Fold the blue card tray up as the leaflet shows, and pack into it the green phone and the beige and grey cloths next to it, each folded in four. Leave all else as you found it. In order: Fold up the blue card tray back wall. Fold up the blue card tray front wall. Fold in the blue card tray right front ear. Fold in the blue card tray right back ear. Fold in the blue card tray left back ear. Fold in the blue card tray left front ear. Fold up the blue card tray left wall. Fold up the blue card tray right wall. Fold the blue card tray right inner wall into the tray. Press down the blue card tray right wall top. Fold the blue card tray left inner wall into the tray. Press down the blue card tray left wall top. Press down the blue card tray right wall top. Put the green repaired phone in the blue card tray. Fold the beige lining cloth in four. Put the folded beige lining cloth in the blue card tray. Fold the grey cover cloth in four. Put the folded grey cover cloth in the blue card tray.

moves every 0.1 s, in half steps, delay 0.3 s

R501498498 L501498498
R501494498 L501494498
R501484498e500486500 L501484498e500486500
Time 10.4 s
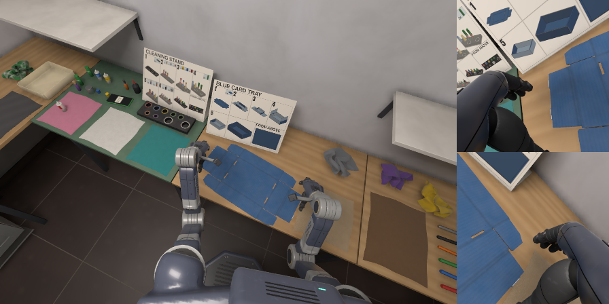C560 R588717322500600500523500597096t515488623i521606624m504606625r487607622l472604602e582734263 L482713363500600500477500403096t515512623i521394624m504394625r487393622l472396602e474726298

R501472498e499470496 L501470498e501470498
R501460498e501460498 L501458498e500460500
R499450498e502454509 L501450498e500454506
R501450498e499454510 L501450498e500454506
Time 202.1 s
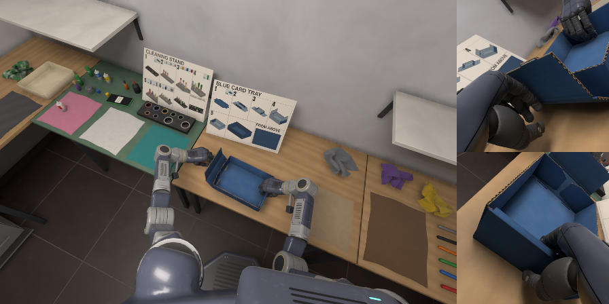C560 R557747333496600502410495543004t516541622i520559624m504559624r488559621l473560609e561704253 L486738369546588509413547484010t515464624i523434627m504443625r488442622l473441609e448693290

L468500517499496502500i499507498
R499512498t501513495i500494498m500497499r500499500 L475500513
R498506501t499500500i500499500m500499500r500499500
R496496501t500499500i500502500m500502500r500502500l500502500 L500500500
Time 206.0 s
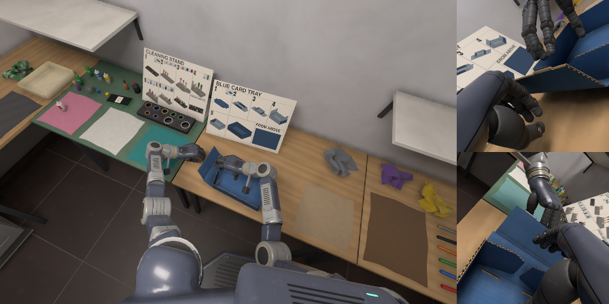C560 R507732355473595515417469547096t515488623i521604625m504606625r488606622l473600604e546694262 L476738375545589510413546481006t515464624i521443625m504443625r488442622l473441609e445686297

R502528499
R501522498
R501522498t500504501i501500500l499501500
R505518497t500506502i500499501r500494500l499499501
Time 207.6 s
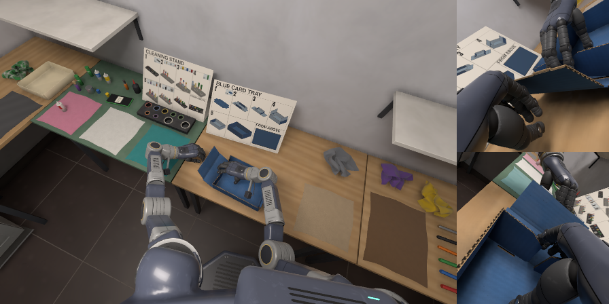C560 R511743354474595515417470546086t517501626i521600626m504604625r488599622l473598606e548695262 L476738375545589510413546481006t515464624i521443625m504443625r488442622l473441609e446686297

Rt498500499l500501500
Rt498501500i500498501m500498500r500498500 L505498497
Rt498502500i500497500m500497500 L510494495
Rt498503500r500498500l500499501 L516490488499502502500
Ri500498500 L520488483499502504500
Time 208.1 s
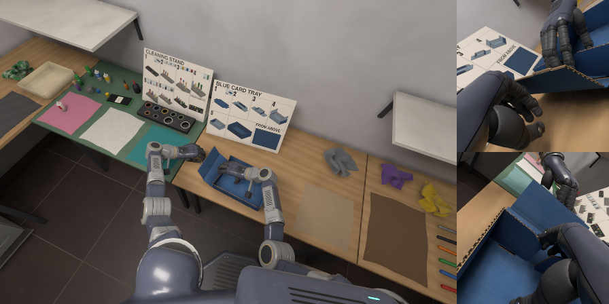C560 R511743354474595514416470546085t517501625i521600626m504603625r488598622l472599605e548695262 L476738375545589510413546481006t515464624i521443625m504443625r488442622l473441609e446686297

Rt498503500i500499500m500498500r500498500 L524482482498506506500
Rt498504500i500498500m500498500r500497500l499501499 L524474482498510506500t500501500i500499500m500499500r500499500l500499500e493504489
Rm500498500l499502499 L524470484498512506500
Rt498504500i500498500m500498500l499503498 L524470484499514504500m500498500r500499500l500498500
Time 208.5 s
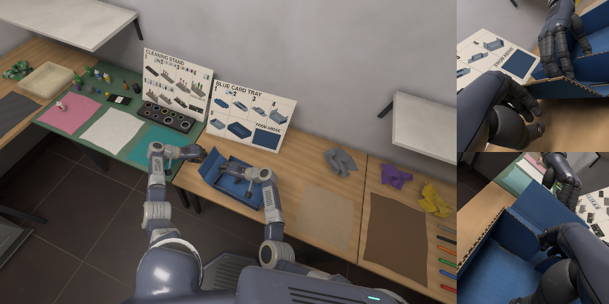C560 R511743354474595514416470546082t517502625i521597626m504600625r488596622l473599605e548695262 L479736372543590509412544482006t515464624i521443625m504443625r488442622l473441609e446690293

Rt498505500i500498500m500498500r500498500l500494503 L525472487499516504500t500501500i500498500r500499500
Ri500498500m500498500l500504498 L523478486501516504500t500501500
Rt498506500i500498500m500498500r500498500l500501500 L521482487501514504500t500502500i500497500m500499500r500498500l500499500
Ri500498500m500498500r500498500 L516486490499514504500i500498501m500499500l500499500
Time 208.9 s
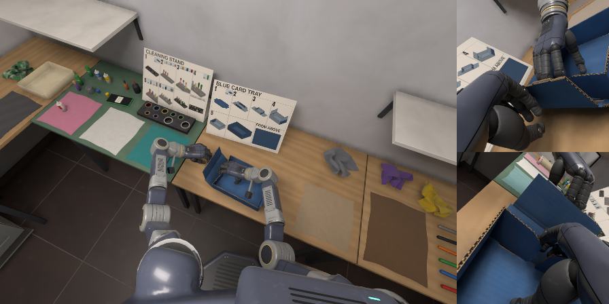C560 R511743354474596514416470546079t517502624i521595626m504598625r488593622l472601604e548695262 L484730368540591504409540490008t515465624i521442625m504442625r488441622l473439609e445689293

Rt498507501i500498500m500498500l500501500 L511490493499510502500i500498501l500499500
Ri500498500m500498500r500498500l500499500 L508494494499508502500
Rt498508501i500498500m500498500
Rl500499501
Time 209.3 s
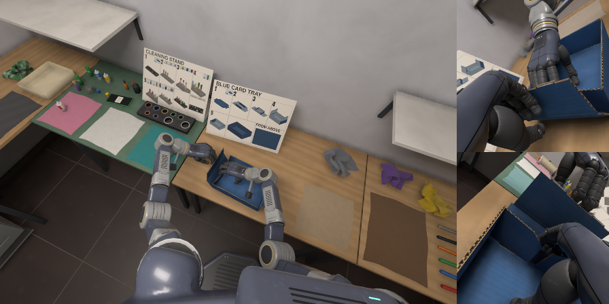C560 R511743354474596514416470546076t517503624i521592626m504595625r488591622l472602604e548695262 L488726366537593500407537500012t515466624i521440625m504440625r488439622l473438609e445688294

Rl500498501 L502500501
Rr500501500
Rl499501500
Rt498507500
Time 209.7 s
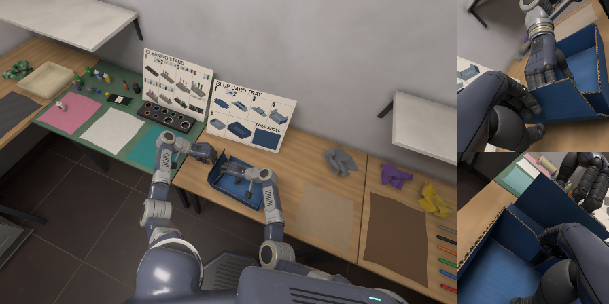C560 R511743354474595514416470546074t517503625i521591626m504593625r488589622l473600605e548695262 L489726365537593499407537503012t515467624i521439626m504440625r488439622l473437609e445688295

Li501500499
Rl500499500 L500500500
Ri500499500
Rt498508500m500499500l500499501
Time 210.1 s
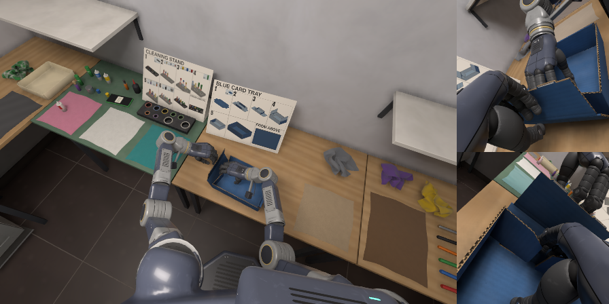C560 R511743354474596514416470546074t517503624i521590626m504593625r488590622l472600604e548695262 L489726365537593499407537502012t515467624i521439626m504440625r488439622l473437609e445688295

Rl500498501 L502500501
R499516496t498508500i500498500r500497500 Li500499501
Rm500498500r500496500l499501500
Rt499505500 Li499499501
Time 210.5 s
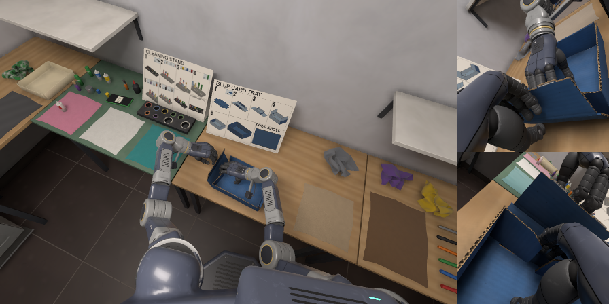C560 R511743354474595514416470546072t517504624i521590626m504593625r488590622l473598606e548695262 L489726365537593499407537502012t515466624i522440625m504440625r488439622l473437609e445688295

Rr499497500
R499512496504500507500t499503501r499499500l500499500
R501508496510500516500t499500501m500498500r500501500l500496502
R502504494512500522500t499493501i500504500m500502500r500507500l500497501
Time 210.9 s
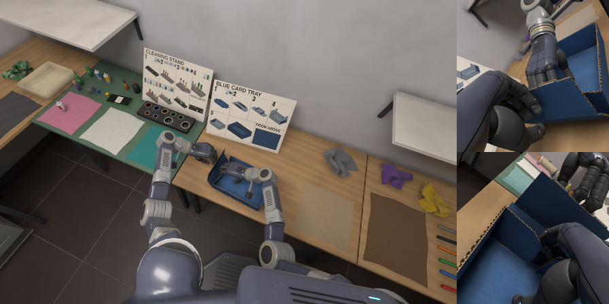C560 R511744354474595514416470546067t516508624i521589626m504591625r488586622l472599605e548695262 L489726366537593499407537502012t515466624i521439626m504440625r488439622l473437609e445688295

R502504494511500524500t499496500i500501500m500499500r500504500l500496502
R504504495512500522500t499492500i500505500m500504500r500507500l500501500 Li500501500
R504506493512500522500t499494500i500501500m500501500r500502500l499501500
R505506491514498523500t498491499i500504500m500504500r500505500l499504498
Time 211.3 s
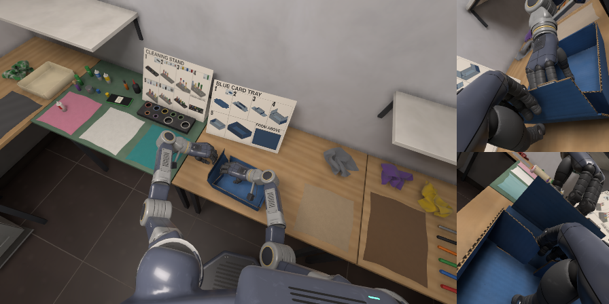C560 R511743354466592519420461545068t516506625i521589626m504590625r488588622l473595607e549696260 L489726366537593499407537502012t515466624i521439626m504440625r488439622l473437609e445688295

R505506491514498523500t498491499
R512508487509500517500t498490499
R524514482t498490499l501500500 Li501499499
R534514479499500502500t499487498l501498501
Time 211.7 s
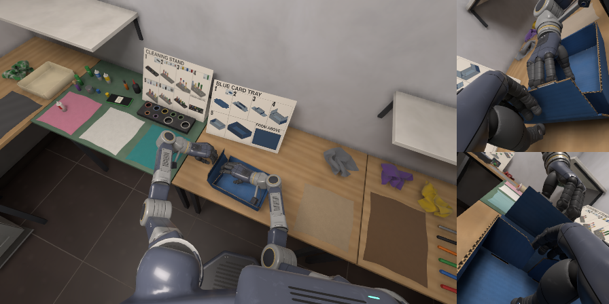C560 R512740353450583527428443540077t516502625i521594626m504594625r487594622l472595607e551698258 L489726366537593499407537502011t515466624i521440626m504440625r488439622l473437609e445688295

R538512478t499483497
R539510476499498498500t499480497l499500500 Li500499501
R539510476t500478496
R539510476499500498500t500477496e506508487
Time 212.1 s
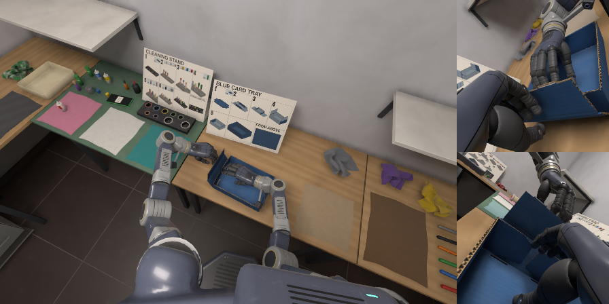C560 R515741351446579529431439539072t515508626i521595626m504595625r487596622l473596606e552700256 L489726366537593499407537502011t515466624i521440625m504440625r488439622l473437609e445688295

R539510476t500477495
R529510480499500498500t500476494l500501500
Rt500477493
Rt500477493
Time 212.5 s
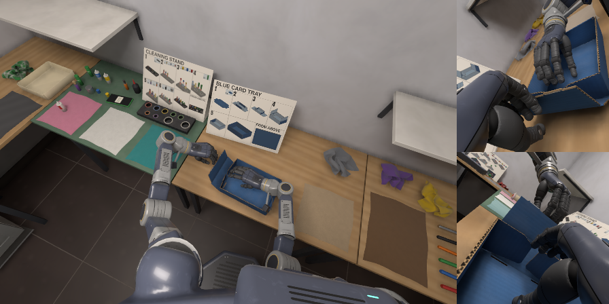C560 R524740347447580529430440539076t515504626i521595626m504595625r487596622l472596606e554703252 L489726366537593499407537502012t515466624i521439626m504440625r488439622l473437609e445688295

hold
Rt500480494
Rt501483495
Rt501486496i500501500m500499500l500499500
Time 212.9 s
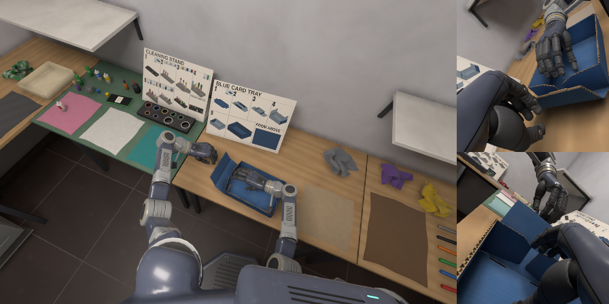C560 R526740346448581529430441539082t515498624i521595626m504595625r487596622l472597606e555703251 L489726366537593499407537502012t515466624i521439626m504440625r488439622l473437609e445688295

R507506492t500501500i500497500m500496500r500496500l500496502 L501500498
R511490491t500505501i500496500r500495500 L501500498500498500500
R516482488497500497500t500512501i500490500m500488500r500489500l500489502 L501502498501496498500
R519480485493500489500t500513501i500490500m500494500r500489500 L501504496501496498500i500501500
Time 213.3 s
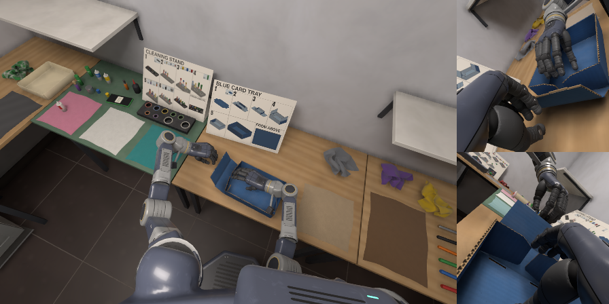C560 R527740345449581528429442539083t515497624i521595626m504594625r487595622l472595607e555703251 L489726366537593499407537502012t515466624i521439626m504440625r488439622l473437609e445688295

R527490481489500480500t500511500i500490500m500488500r500489500l500486501 L502506494501496498500
R537498476487500473500t500509500i500490500m500488500r500488500l500487500 L501508496501494496500
R541504475484500470500t500509500i500489500m500488500r500488500l500487500 L501510496501492496500
R539506476484500470500t500509500i500488500m500488500r500487500l500488500 L503510497501492498500m500501500r500501500l500501500
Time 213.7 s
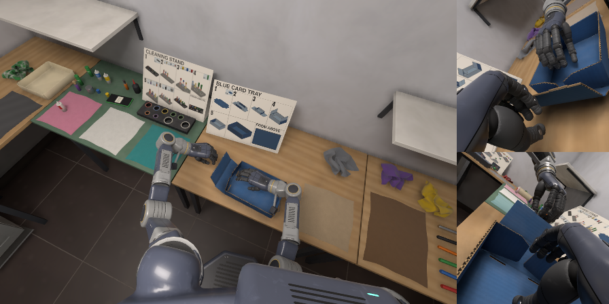C560 R530737343454585525426448542062t515508625i521585626m504585625r487584622l472584609e556704249 L489727366538593500407538500012t515466624i521440626m504440625r488439622l473437609e445689294

R535512479483500472500t500510500i500487500m500488500r500487500l500488500 L502512499501494498500t500499500
R530520482485500474500i500489500r500490500 L501512498499494496500t500500501i500501500
R522522488489500480500m500494500l500494500 L503512497499494496500t500499500
R516518490492500485500t500506500i500493500m500494500r500494499l500495500 L505512497501494496500m500501500r500501500l500501500
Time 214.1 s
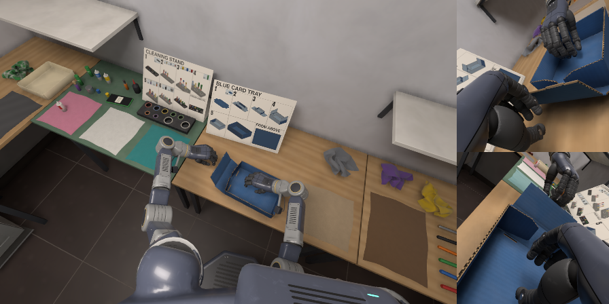C560 R540739337477597512416474547033t515520625i521569626m504568626r487567622l472566609e558705248 L489730366540592503409540495011t515466624i521440626m504441625r488440622l473438609e446691291

R511518493495500490500t500506500i500493500m500495500r500494499l500495500 L507512496501494496500t500498500i500501500
R504518495t500507500i500493500m500494500r500494500l500495500 L508512494501494496500t500499500i500501500m500501500r500501500l500501500
R501520496t500507499i500492499m500494499r500495500l500495500 L510512495501494496500t500497499i500503499
R501522498501500498500t500507499i500493499m500494499r500495500l500496500 L512512495501494496500t500499500i500501500
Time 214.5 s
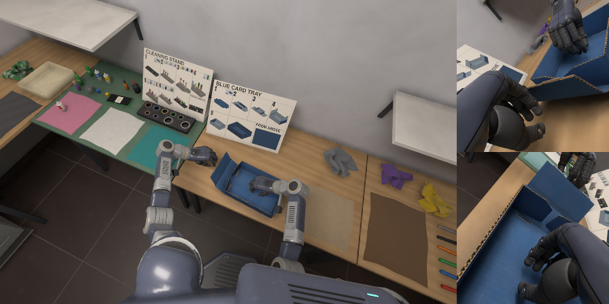C560 R544743335488599506414487549020t515526625i521561626m504560626r487559622l472559609e558705249 L490733366543590504410543491009t515465624i521441626m504441625r488441622l473439609e447693290

R502524499499500498500t500506500m500495500e495496503 L510510495
R502532499e495498503 L507508496501498498500
R501536498t499505500m500498500 L504506499
Rt498506500
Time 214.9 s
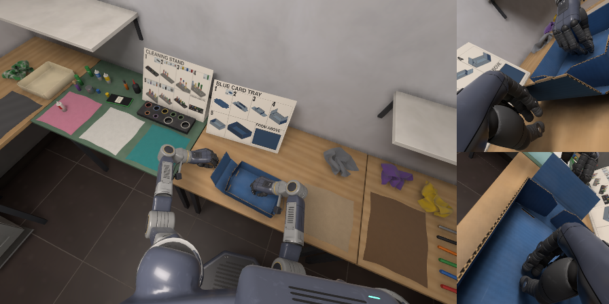C560 R545746335490599506414489549004t516533624i521552625m504553625r487553622l472554609e559705248 L492735365545589507412546487006t515463624i521443625m504442625r488441622l473439609e448695287

Rt498505500
Rt498505500
Rt498503499
Rt499513496i500494498m500497499
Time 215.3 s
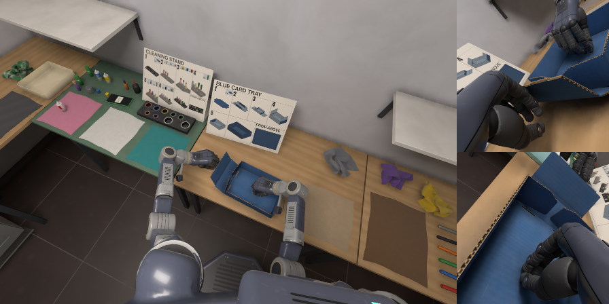C560 R546746335491599505414489549000t517537625i521550625m504551625r487551621l472553609e558704250 L493736364546589507412546487007t515464625i521443626m504442625r488441622l473439609e449696287

Rt500524490i499488495m500494497 L499502504
Rt502535482i498482491m500491495 L498502506
Rt503534482 L498502506
Rt503530484
Rm501497499
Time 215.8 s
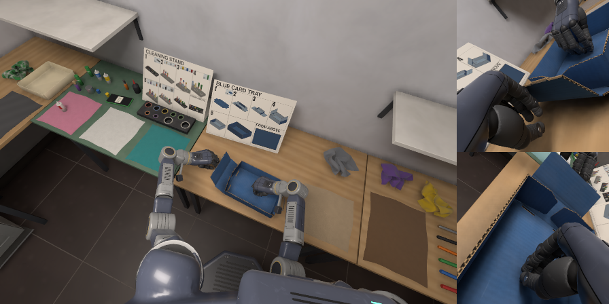C560 R546746335491599505414490549000t517539624i521549625m504548624r487551621l472553609e558705250 L493736364546589507412546487007t515464625i521443626m504442625r488441622l473439609e449696287

hold
L502500499
Rm501497498 L505502497
L511504493
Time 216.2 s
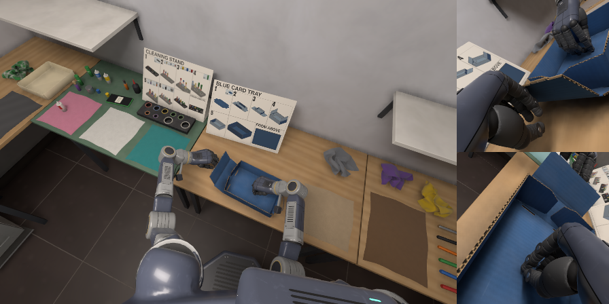C560 R545747335490599506414488549000t515545622i522550625m503544622r487551621l472553609e558705250 L492736365546589507412546487007t515464625i521443626m504442625r488441622l473439609e449696287

L518504489
L522504488
L522502488
L523498486500504500500
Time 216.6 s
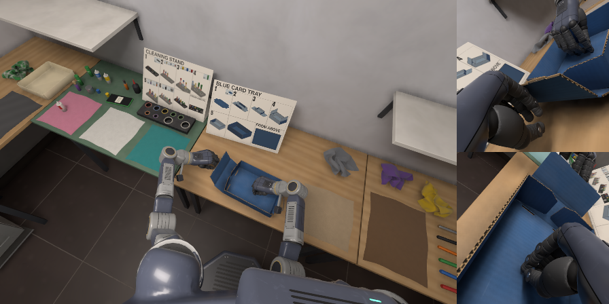C560 R546747335489599506414488549000t515545622i522550625m504544622r487551621l472553609e558705249 L494737364546589507412546487007t515464625i521443626m504442625r488441622l473439609e450697285

L522488490500508500500i499499499e498496501
L519480493499512502500e493492510
L514478494499512502500e496492513
L515480492499512502500t500501500i500498500m500499500r500499500l500499500
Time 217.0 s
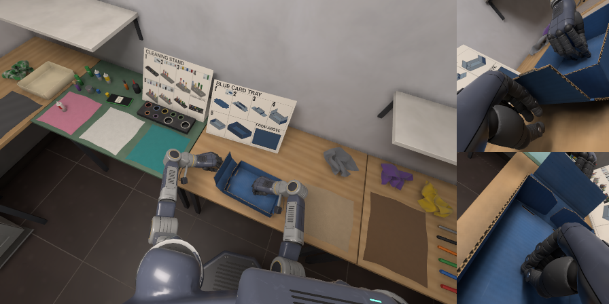C560 R546747335489599506414488549000t515545622i522550625m504544622r487551621l472553609e558704249 L499737361546589506412546489007t515464625i521443626m504442625r488441622l473439609e451698284

L515482492499512504500
L512484493501512504500t500502500i501497501m500498500l500498500
L509488497501512504500i501497501r500499500
L507490498499510504500t500502500i501496501
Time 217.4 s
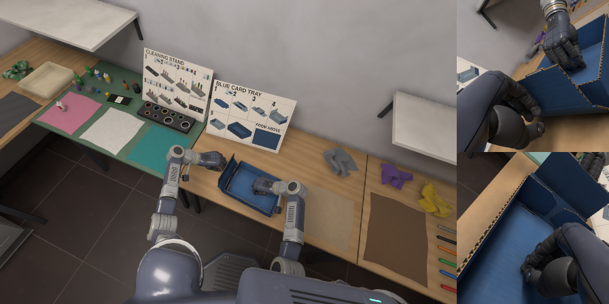C560 R546747335489599506414488549000t515545622i522550625m504544622r487551621l472553609e558705249 L502732359545589502411545496007t515464625i520442624m504442625r488441622l473439609e450697286

L505494497499506502500
L502496499500504500500
hold
hold
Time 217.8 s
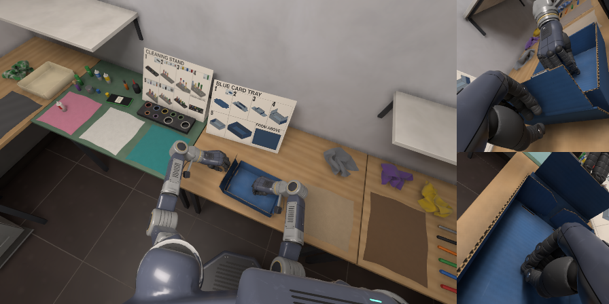C560 R546747335489599506414488549000t515545622i522550625m504544622r487551621l472553609e558705249 L504729358542591499409542503011t515466625i521440625m504440625r488440622l473437609e450695289

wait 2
Li499500500
L502500499
hold
L501502498
hold
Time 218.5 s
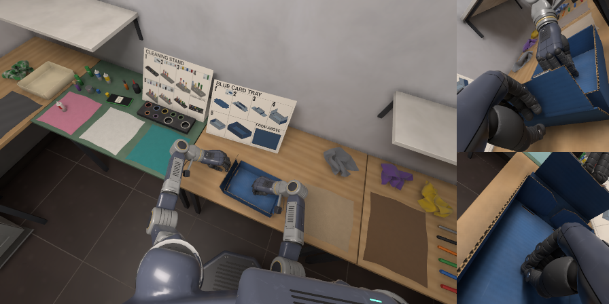C560 R546747335489599506414488549000t515545622i522550625m504544622r487551621l472553609e558705249 L504729358542591498409542505013t515467625i521439625m504440625r488440622l473437609e450694289

Li501499501
L500500500499502502500t500501500i501498501m500498500r500498500l500498500
L502498499499504502500
L506494495499506502500t500504500i500495500m500496500r500495500l500496500
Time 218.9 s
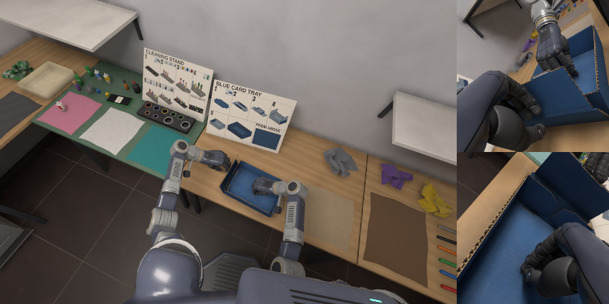C560 R546747335489599506414488549000t515545622i522550625m504544622r487551621l472553609e558705249 L504729357542591498409542505012t515467625i520440625m504440625r488440622l473437609e450695289

L508488494501508504500i500494500
L511486493500512506500t500504500i500493500m500497500l500497500
L514486489500514506500t500505500i500491500m500495500r500495500l500495500
L517488491502516507500i500492500r500496500
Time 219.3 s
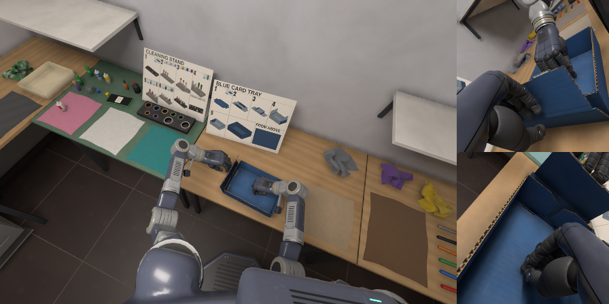C560 R546747335489599506414488549000t515545622i522550625m504544622r487551621l472553609e558705249 L505728357540591496409541508017t515469625i521438626m504437625r488436622l473434609e450694290

L518490489502516507500t501508500i500488500m500492500r500492500l499492500
L517492491500516506500t501504500i500492500m500496500r500497500l499496500
L517496491500516506500t500510500i500486499m500490500r500490500l500490500
L517498491502516507500t500504500i500492499m500496500r500496500l500496500
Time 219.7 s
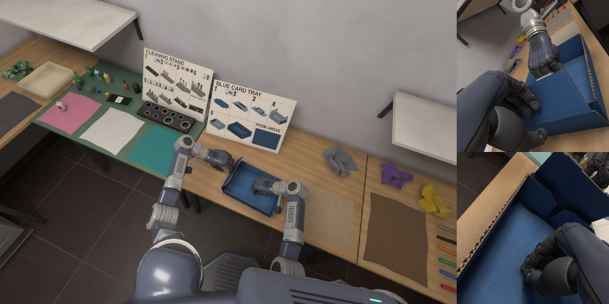C560 R546747335489599506414488549000t515545622i522550625m504544622r487551621l472553609e558705249 L508725354535594493408535519029t514474625i521430625m504432625r488431622l473429609e451692294

L517498491502516507500t500511500i501486499m500490500r500490500l501493500
L517500491502516507500t500504500i501493500m500497500r500497499l500497500
L519502491503514505500t500507500i501491500m500493500r500493499l500495500
L519506491501512504500i500495500l500495500
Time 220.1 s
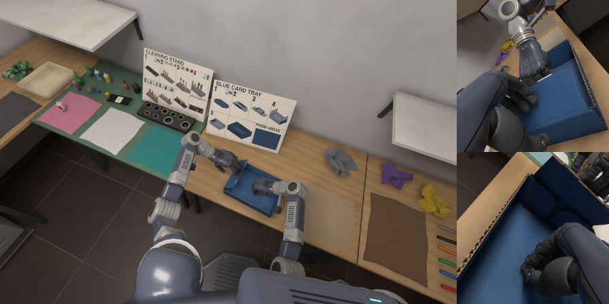C560 R545747335489599506414488549000t515545622i522550625m504544622r487551621l472553609e558705249 L511724352530595491409531529046t515482625i521419624m504424625r487423622l473421610e452690297

L519512491501512504500
L517518493501510502500t500502500i500499500
L512516493i500500501
L507512496500504500500i500501501
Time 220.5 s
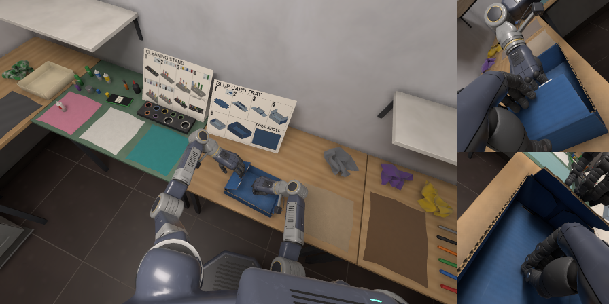C560 R546747335489599506414488549000t515545622i522550625m504544622r487551621l472553609e558705249 L515725350524596489412527539060t515489625i522410624m504417625r487416621l473415610e455688300

L504508499i500504501
Li500505500
Li500505500
Li500505500m500498500
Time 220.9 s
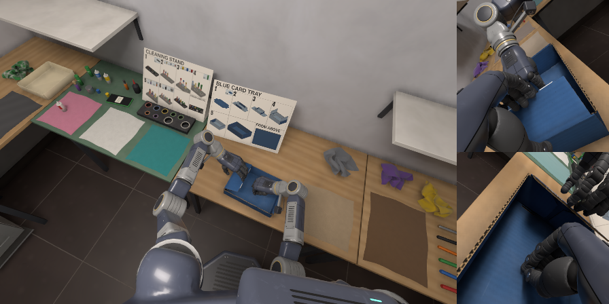C560 R546747335489599506414488549000t515545622i522550625m504544622r487551621l472553609e558705249 L518727349523597488414526544063t515491625i521410625m504417625r487415621l473413610e457688301

L500504500i499506500m501497500
L502508501i499506500
L506514502i499507500m500497501
L508522502m500497501
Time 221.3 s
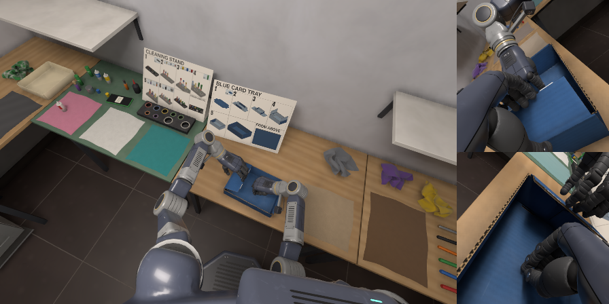C560 R546747335489599506414488549000t515545622i522550625m504544622r487551621l472553609e558705249 L518728349523597488414526544061t515491625i521412625m504417625r487415621l473413610e457688301

L508530500
L506534500501500502500i500498500e502500501
L504532501
L499524502501500502500i501496500m499501500
